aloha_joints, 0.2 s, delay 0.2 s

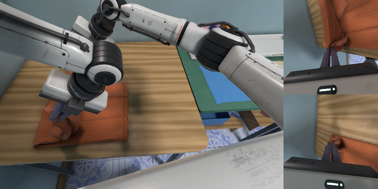R joints 78 7 -73 61 -85 59 -124, 594 130 967, 13 68 -72, -14 -71 -69, 7. L joints 119 5 -122 112 104 -98 83, 368 176 968, 14 68 -72, -14 -71 -69, 7. Torso joints 357. Base. Head -14 54. Camera 141 -18 1316, 56 -14 -81, -25 -97 0
[2.074, 0.082, -2.125, 1.960, 1.821, -1.715, 1.449, 0.05, 1.357, 0.130, -1.270, 1.058, -1.492, 1.033, -2.158, 0.05, 0.357, 0.000, 0.000, 0.000, -0.249, 0.950]

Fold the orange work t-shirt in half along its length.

[2.085, 0.150, -2.148, 2.019, 1.835, -1.711, 1.501, 0.05, 1.370, 0.006, -1.265, 0.931, -1.468, 1.055, -2.236, 0.05, 0.357, 0.000, 0.000, -0.060, -0.249, 0.950]
